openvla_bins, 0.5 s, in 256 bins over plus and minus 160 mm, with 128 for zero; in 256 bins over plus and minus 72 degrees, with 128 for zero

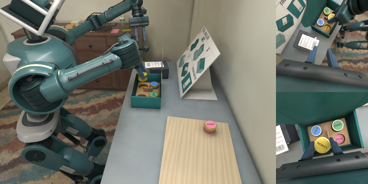R 30 -96 1016, 45 76 47, -12 58 -81, 49. L 17 -311 1107, 13 98 17, -98 15 -12, 32. Base. Camera 632, -4 -81 -58

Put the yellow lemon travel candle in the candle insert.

128 121 138 128 127 128 101 128 128 128 128 128 128 75 128 128 128
